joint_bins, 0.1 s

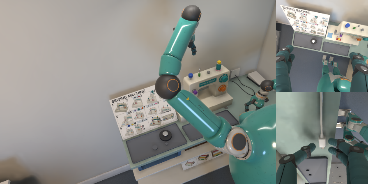R joints 44 72 -54 120 79 -63 -127, 350 -221 34, -1 31 -95, -100 0 1, 29, tips 0 -24 146, 12 22 147, -12 22 147. L joints 150 70 -91 83 -62 110 -36, 425 230 599, 27 6 -96, 14 -99 -2, 126, tips 0 75 145, 12 -74 147, -12 -74 147. Torso joints 472. Base. Camera -320 598 1136, 75 -12 -65, -30 -94 -17

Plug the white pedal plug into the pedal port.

127 127 127 127 126 129 128 59 128 128 128 128 128 128 128 128 128 128 128 128 128 128 128 128 255 128 128 128 128 128 128 128 128 128 128 128 128 128
